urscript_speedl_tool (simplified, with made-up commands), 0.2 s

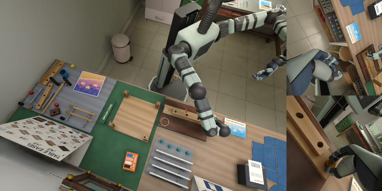R 465 917 236, 0 100 0, 17 0 99, 21, tips 12 22 104, 20 55 105, 6 56 105, -8 34 55. L 752 718 478, -93 28 -26, -34 -91 24, 20, tips 12 -23 105, 18 -55 105, 4 -55 105, -10 -56 102. Base. Camera 962, 3 91 42, 100 -3 0

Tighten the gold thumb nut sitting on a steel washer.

right: speedl(in_tool([-0.003, 0.007, 0.005, 0.01, 0.01, 1.89]), a=5)
right: rq_move(237)
right: set_thumb([0.001, -0.006, -0.002])
right: set_index([0.001, -0.005, 0.000])
right: set_middle([-0.002, -0.006, -0.001])
right: set_ring([0.000, 0.000, -0.012])
left: speedl(in_tool([0.001, 0.000, 0.002, 0.00, 0.00, 0.00]), a=5)
left: rq_move(194)
left: set_thumb([0.000, 0.000, 0.000])
left: set_index([0.000, 0.000, 0.000])
left: set_middle([0.000, 0.000, 0.000])
left: set_ring([0.000, 0.000, 0.000])
set_base([0.000, 0.000, 0.00])
